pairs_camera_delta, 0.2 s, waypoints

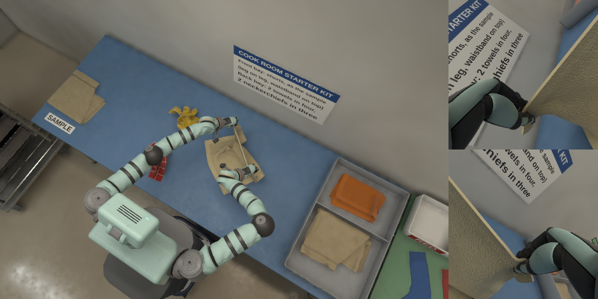R 139 106 1588, 30 20 93, 85 -49 -17, 0, tips 9 34 105, 18 39 104, 4 44 106. L 52 -131 1677, 24 6 97, -89 41 19, 0, tips 12 -32 105, 18 -43 106, 4 -41 105. Base. Camera 1707, -2 -34 -94

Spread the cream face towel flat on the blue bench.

R: position x=-14 y=+11 z=+14 rotation rx=-1.6 ry=-3.6 rz=+0.8 thumb thumb_x=+9 thumb_y=+39 thumb_z=-23 index index_x=-4 index_y=-22 index_z=-14 middle middle_x=+0 middle_y=-15 middle_z=-9 | L: position x=-16 y=+9 z=+15 rotation rx=-1.6 ry=-3.7 rz=+0.6 thumb thumb_x=+6 thumb_y=-38 thumb_z=-22 index index_x=-4 index_y=+26 index_z=-15 middle middle_x=+1 middle_y=+12 middle_z=-7
